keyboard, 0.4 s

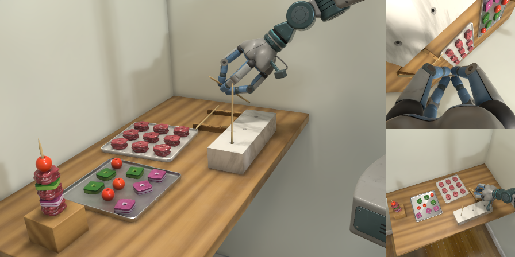R 74 358 1097, -73 68 6, -65 -72 24, 9, tips 0 -14 157, 14 0 157, 0 14 157, -14 0 157. Base. Camera 507, -2 40 92, 100 5 0

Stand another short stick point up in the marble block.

> d12 r20 s25 k8 e6 j14 x9 middle 0 1 1
